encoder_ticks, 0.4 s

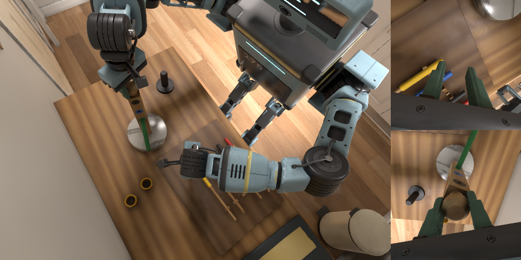R joints 138 23 -87 66 -74 109 -53, 563 -162 348, 1 2 -100, 98 17 1, 35. L joints 128 19 -111 78 -54 71 1, 534 47 127, -18 -28 -94, -72 -62 32, 32. Torso joints 436. Base. Camera 692 192 925, -29 -24 -93, -73 68 5
3613,2309,1061,2802,1209,3290,1444,35,3506,2263,780,2932,1439,2854,2056,32,436,0,0,2048

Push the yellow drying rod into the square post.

3613,2309,1061,2802,1209,3290,1443,25,3562,2177,699,2947,1308,2973,1974,32,436,0,0,2048
